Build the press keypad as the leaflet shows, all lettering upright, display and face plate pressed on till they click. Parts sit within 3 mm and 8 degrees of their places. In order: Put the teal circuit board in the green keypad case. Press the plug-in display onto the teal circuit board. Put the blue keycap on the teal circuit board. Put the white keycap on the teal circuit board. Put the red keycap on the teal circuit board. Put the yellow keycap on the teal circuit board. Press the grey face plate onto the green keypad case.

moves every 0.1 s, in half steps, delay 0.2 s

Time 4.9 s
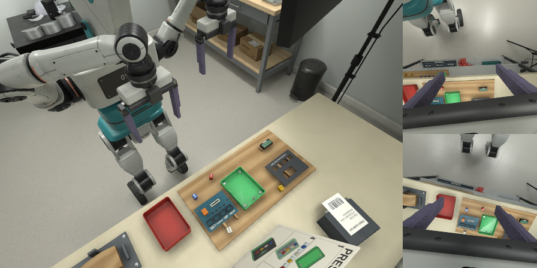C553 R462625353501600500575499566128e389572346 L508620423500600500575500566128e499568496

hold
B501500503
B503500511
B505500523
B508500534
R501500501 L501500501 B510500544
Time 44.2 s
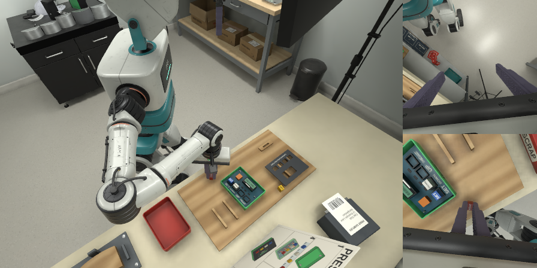C553 R500695348500600500400500509013e447621295 L514621496500600500505500600128e455568540

R526436481500482500500
R549440464500466500500
R570462450500454503500
R579486443499446501500
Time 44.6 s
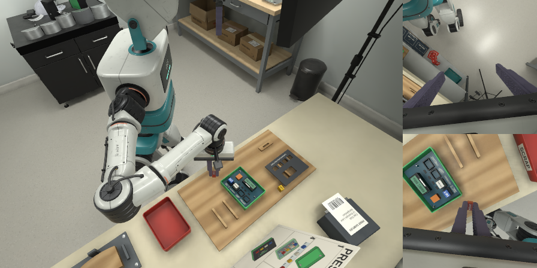C553 R504684345501600500400501499013e447620295 L514621496500600500505500600128e455568540

R582498440499444499500
R579502440500444497500
R570510448500452497500e533488512
R556518459499462499500
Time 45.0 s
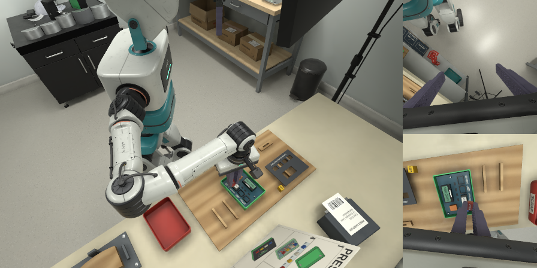C553 R521681332499600501408499460013e454617297 L514621496500600500505500600128e455568540

R535524475497476497500
R515528487499488499500
R506518494
hold
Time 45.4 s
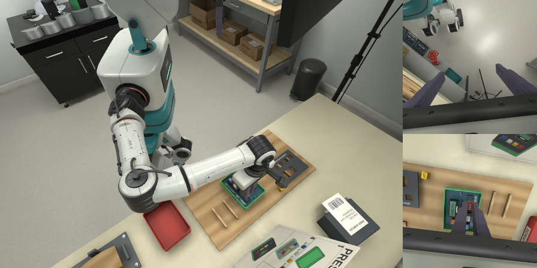C553 R531685325500600500421500439013e461615300 L514621496500600500505500600128e455568540

hold
hold
hold
R500504500
R500510500
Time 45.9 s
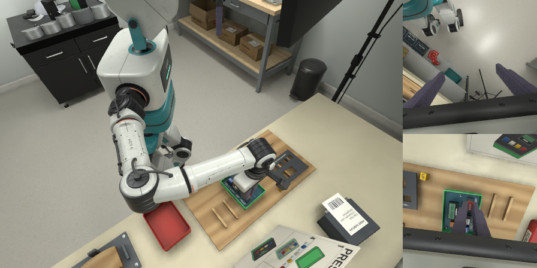C553 R532686324500600500421500439013e461616300 L514621496500600500505500600128e455568540

R500512500
R500512500
R500510500
R500510500
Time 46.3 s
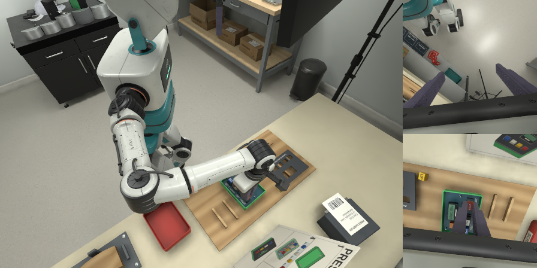C553 R532688324500600500421500439013e461616300 L514621496500600500505500600128e455568540

R500512500
R500512500
R500510500
R500506500
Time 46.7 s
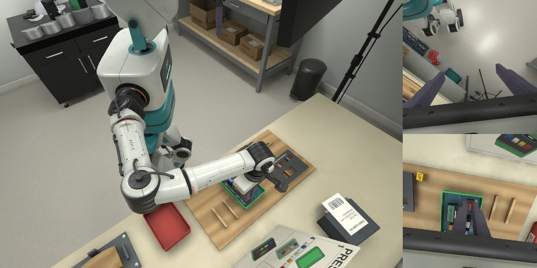C553 R531691324500600500421500439013e461617300 L514621496500600500505500600128e455568540

R500504500
hold
R500500500
R500500500500498500500
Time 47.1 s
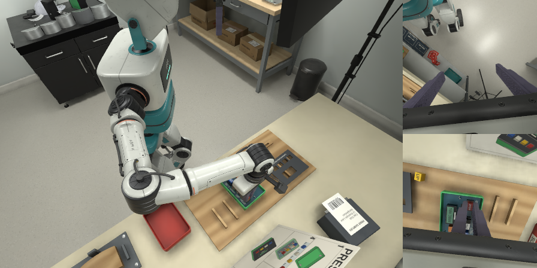C553 R532692324500600500421500439013e461618300 L514621496500600500505500600128e455568540

hold
hold
R500500500500500500510
R500500500500500500507
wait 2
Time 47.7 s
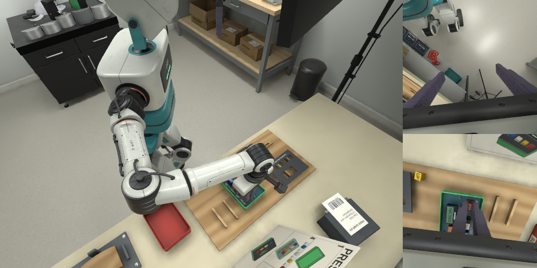C553 R532692324500600500422500438013e461618300 L514621496500600500505500600128e455568540

R500486500
R501464501
R516450504500484500508
R537452510500456500500
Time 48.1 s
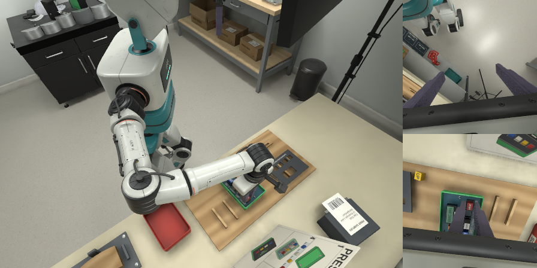C553 R531691324500600500422500438020e461617300 L514621496500600500505500600128e455568540

R553466517500436500500
R560486518500426500500e553482531
R563498518500422500500
R565500518500422500500
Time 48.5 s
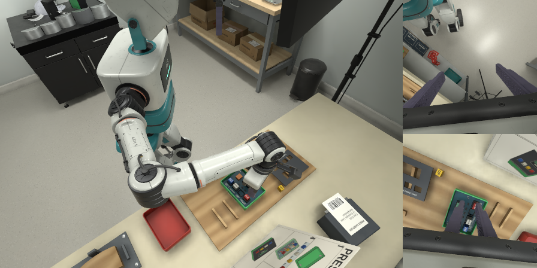C553 R539681326500600500442500418028e467614303 L514621496500600500505500600128e455568540

R564502520500422500500
R564500520501422499500
R558508517500428497500
R550520514499440499500
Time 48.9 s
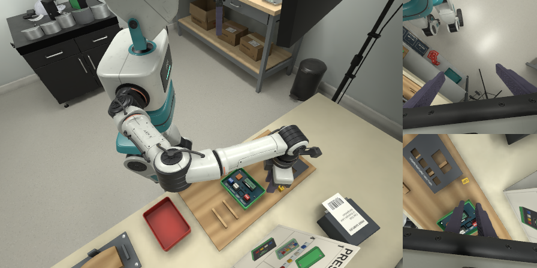C553 R552681330499600500498500400028e481613311 L514621496500600500505500600128e455568540

R536530509499458499500
R520536505500478497500
R507530501501492499500
R501514499500498500500
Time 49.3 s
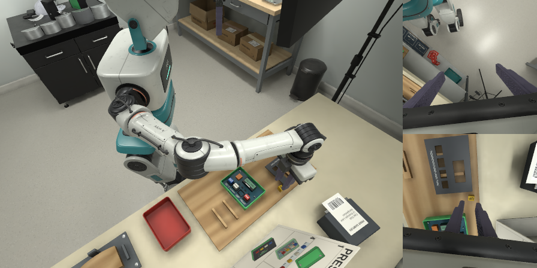C553 R563685333499600500541500409028e490615320 L514621496500600500505500600128e455568540

hold
hold
hold
R500518500500498500500
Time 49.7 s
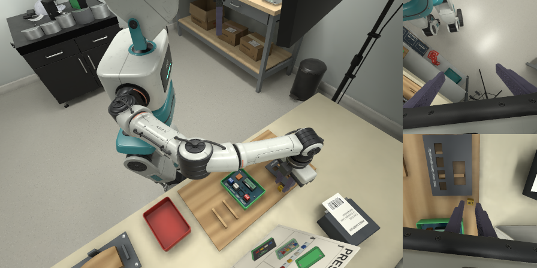C553 R564689333499600500545500411028e491617320 L514621496500600500505500600128e455568540

R500536497
R500534497500498500500
R501520499
hold
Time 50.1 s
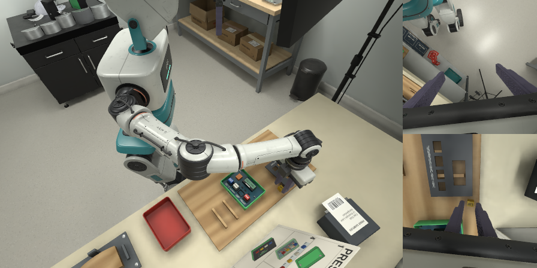C553 R564693333499600500546500411028e491619320 L514621496500600500505500600128e455568540

hold
R500500500500500500481
hold
hold
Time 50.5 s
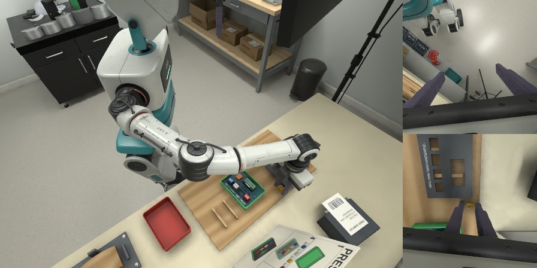C553 R564695333500600500546500411028e491620320 L514621496500600500505500600128e455568540

hold
hold
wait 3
R497494500500514500500
R496488499500532500500e494484497
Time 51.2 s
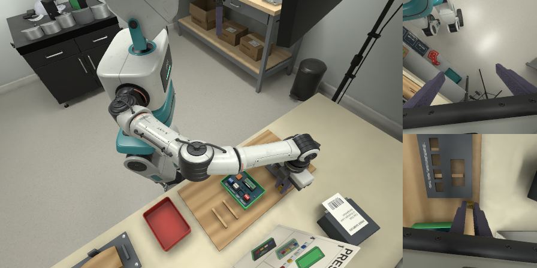C553 R564695333500600500546500411017e491620320 L514621496500600500505500600128e455568540

R493490499500556500500e491486495
R492496500500576500500e488492492
R490500499500586500500
R491498497500588500500
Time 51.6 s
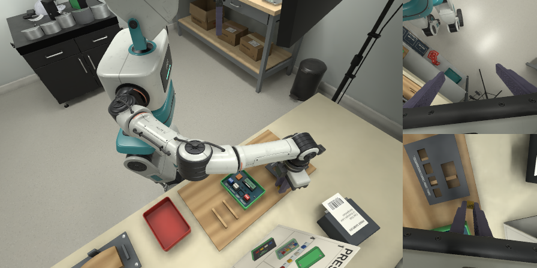C553 R563694333500600500516500401017e490618319 L514621496500600500505500600128e455568540

R489500497500588500500
R489500497499584499500
R490500499500572500500
R493502499500560500500
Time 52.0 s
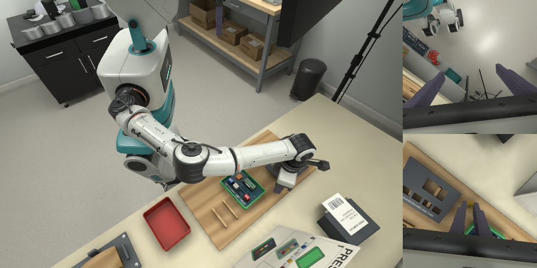C553 R561694332500600500452500412017e488617317 L514621496500600500505500600128e455568540

R496508499499540501500
R499512499500524500516
hold
hold
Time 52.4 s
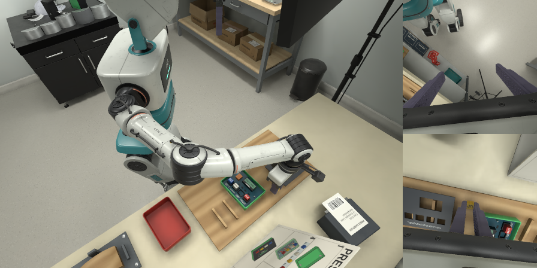C553 R560695332500600500422500437017e487617316 L514621496500600500505500600128e455568540

R500500500
hold
hold
R500500500500498500500
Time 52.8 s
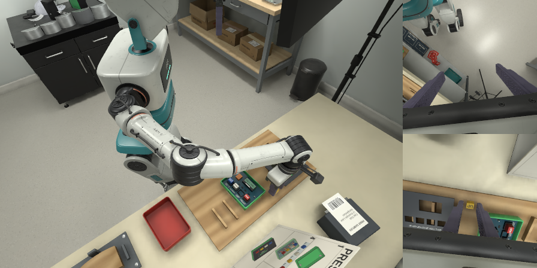C553 R559695332500600500421500439033e487617316 L514621496500600500505500600128e455568540

R500500500500482500500
R500500500500462500500
R500500500500440500500
R500500500500420500500
R501500499500410500500e501498501
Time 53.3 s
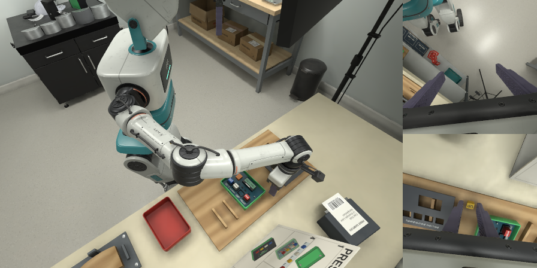C553 R559695332500600500430500429033e487618316 L514621496500600500505500600128e455568540

R501500499500408500500
R501500499500408500500
R500500500500410500500
R500500500500420500500
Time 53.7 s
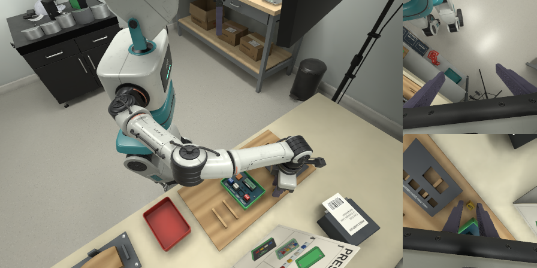C553 R560695332500600500487500401033e487618316 L514621496500600500505500600128e455568540

R500500500499432501500
R501500499501448501500
R501500499501464501500
R499500499500482500500
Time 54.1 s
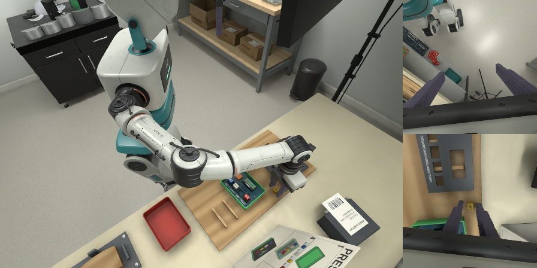C553 R560695332500600500546500411033e487619316 L514621496500600500505500600128e455568540

R500500500
hold
R500500500500500500500
R500500500500500500474
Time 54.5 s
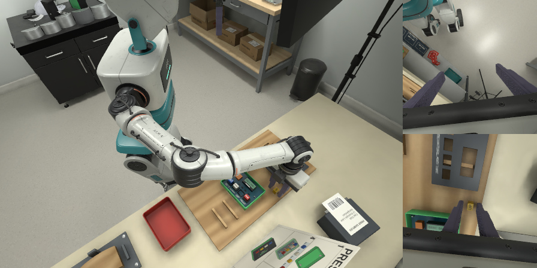C553 R560695332500600500560500420033e487619316 L514621496500600500505500600128e455568540

R500500500
hold
hold
hold
hold
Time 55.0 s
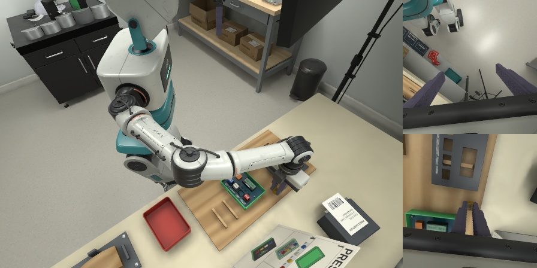C553 R560695332500600500560500420013e487619316 L514621496500600500505500600128e455568540

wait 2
R500478500
R497454500500504500500
R483438500500522500500
R469436498500542500500e471466481
R455456495500560500500
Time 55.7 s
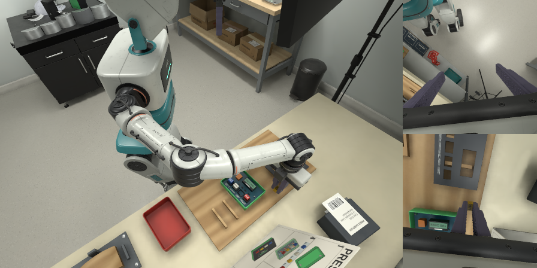C553 R560690332500600500559500420013e487617316 L514621496500600500505500600128e455568540

R446482496500572503500
R443498496500576503500
R445500497500578500500
R443502496500578500500
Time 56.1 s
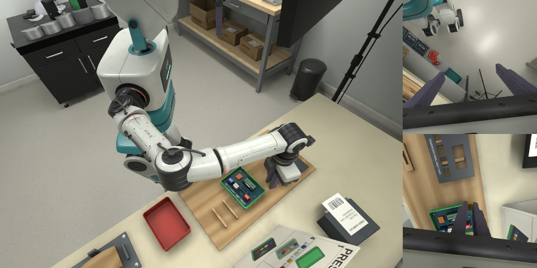C553 R550681331500600500521500402013e479613310 L514621496500600500505500600128e455568540

R443500496501578501500
R445502497501576501500e456500477
R449502495500572500500
R456508497500562500500
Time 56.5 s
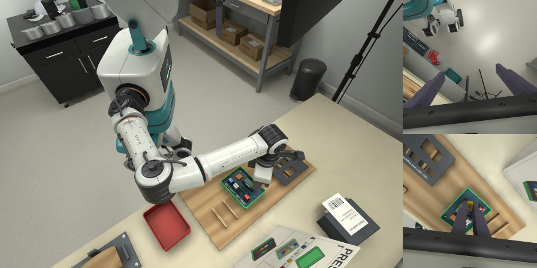C553 R538681330501600500463500407013e468614303 L514621496500600500505500600128e455568540

R466516498500548503500
R479524499500530503500
R490524499500514500500
R497516500500504500500
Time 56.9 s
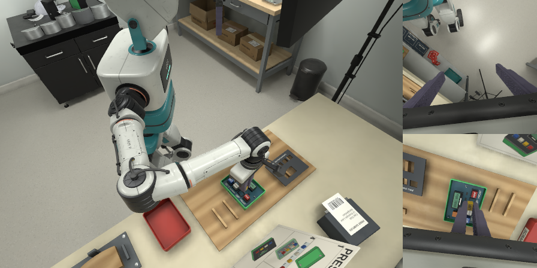C553 R529683330500600500425500433013e460615299 L514621496500600500505500600128e455568540

hold
R500500500
hold
R500500500
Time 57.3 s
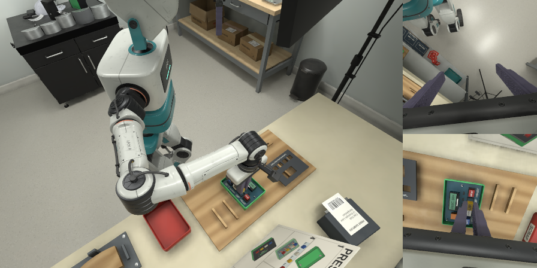C553 R527686330500600500421500438013e459616299 L514621496500600500505500600128e455568540

R500504500
R500510500
R501512499
R501512499
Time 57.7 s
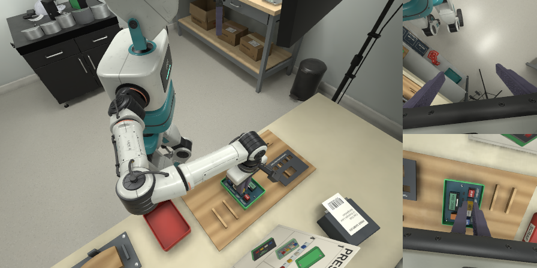C553 R527687330500600500421500438013e459616299 L514621496500600500505500600128e455568540

R500510500
R500510500
R500510500
R500512500
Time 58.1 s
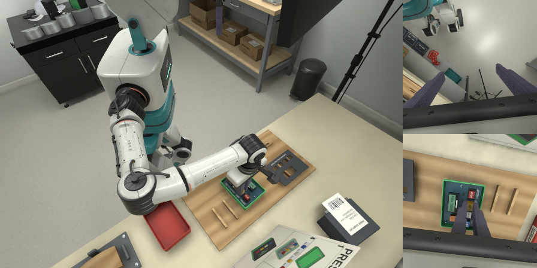C553 R527690330500600500421500438013e459617299 L514621496500600500505500600128e455568540

R500512500
R500508500
hold
hold
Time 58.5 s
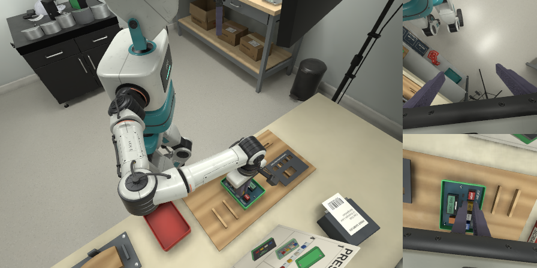C553 R527692330500600500421500438013e460618299 L514621496500600500505500600128e455568540

R500500500500500500510
R500500500500500500507
hold
hold
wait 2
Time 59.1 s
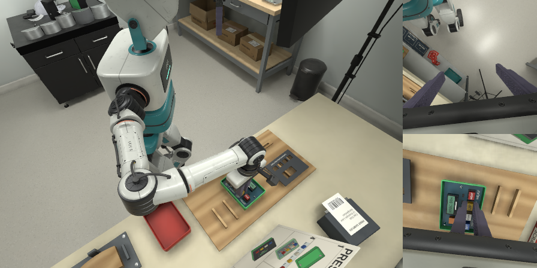C553 R527692330500600500421500438023e460618299 L514621496500600500505500600128e455568540

R501486501
R501462501500498500500
R519450509500484500540
R543454525500460500540
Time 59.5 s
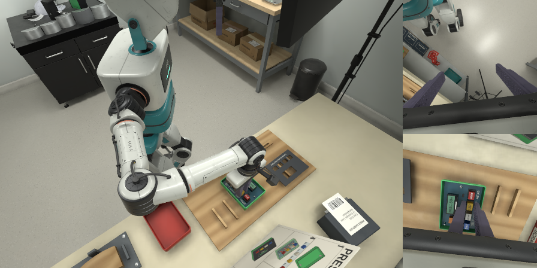C553 R527691330500600500421500438020e460618299 L514621496500600500505500600128e455568540

R564468537500442500540e566472535
R573486542500432500540e575476544
R576496542500430500540e573486548
R576502542500430500540e572494552
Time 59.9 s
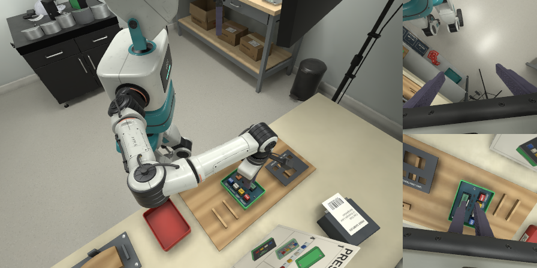C553 R536682334500600500441500420020e468613303 L514621496500600500505500600128e455568540

R577500544500430500540
R576500545501430499540
R575502544501430499500
R576500542500430497500
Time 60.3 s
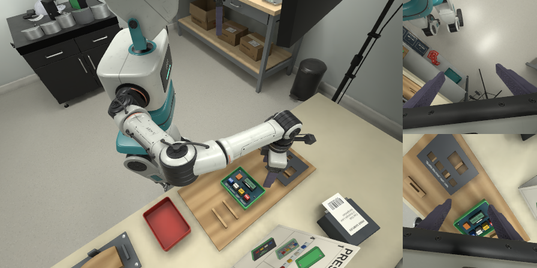C553 R553681343499600500490500401100e484611315 L514621496500600500505500600128e455568540

R570506539500434497500
R562514534500442497500
R544526523499458499500
R526534511499478499500
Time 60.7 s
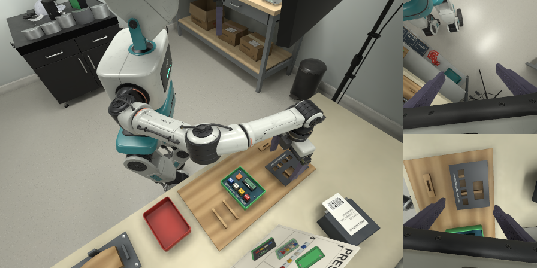C553 R569682353499600500541501409121e498613330 L514621496500600500505500600128e455568540

R511528503500492497500
R503514500
hold
hold
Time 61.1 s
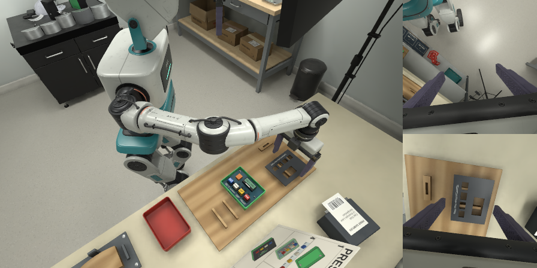C553 R575688356499600500559500419121e503618338 L514621496500600500505500600128e455568540

hold
R503520500
R504538498501500499500
R501536499
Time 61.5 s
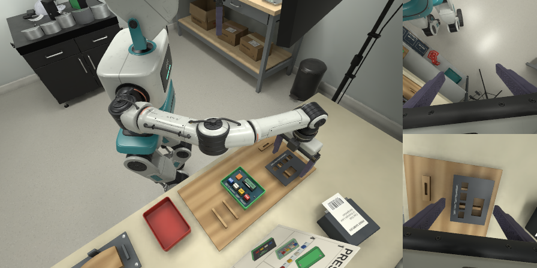C553 R575688356500600500559500419121e503618337 L514621496500600500505500600128e455568540

R501520499
R500508500
hold
R500500500500500500474
